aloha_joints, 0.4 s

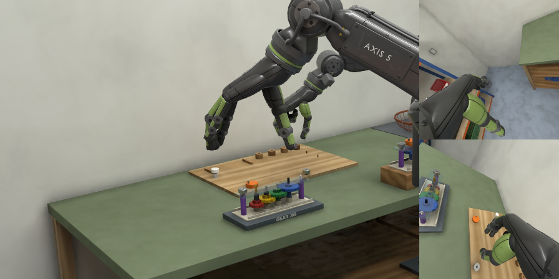R joints 104 86 -108 111 84 -49 9, 454 -382 996, 1 0 -100, 95 31 1, 35, tips 16 22 124, 24 72 125, 6 71 126, -10 40 66, -21 39 59. L joints 61 112 -27 110 108 -81 9, 312 474 1224, 0 0 -100, -100 0 0, 96, tips 15 12 123, 21 -106 124, 4 -106 125, -13 -107 122, -28 -104 102. Torso joints 447. Base. Camera 6 1472 1517, 34 -90 -26, -94 -34 -6
[1.056, 1.954, -0.475, 1.920, 1.891, -1.421, 0.161, 1.00, 0.015, 0.012, 0.123, 0.021, -0.106, 0.124, 0.004, -0.106, 0.125, -0.013, -0.107, 0.122, -0.028, -0.104, 0.102, 1.824, 1.493, -1.888, 1.930, 1.469, -0.853, 0.160, 0.36, 0.016, 0.022, 0.124, 0.024, 0.072, 0.125, 0.006, 0.071, 0.126, -0.010, 0.040, 0.066, -0.021, 0.039, 0.059, 0.447, 0.000, 0.000, 0.000]

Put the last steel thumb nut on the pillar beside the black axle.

[1.056, 1.954, -0.475, 1.920, 1.890, -1.421, 0.161, 1.00, 0.015, 0.012, 0.123, 0.021, -0.106, 0.124, 0.004, -0.106, 0.125, -0.013, -0.107, 0.122, -0.028, -0.104, 0.102, 1.693, 1.575, -1.948, 1.827, 1.511, -0.677, -0.014, 0.36, 0.015, 0.022, 0.124, 0.024, 0.071, 0.125, 0.006, 0.071, 0.126, -0.010, 0.040, 0.066, -0.021, 0.039, 0.059, 0.447, 0.000, 0.000, -0.001]
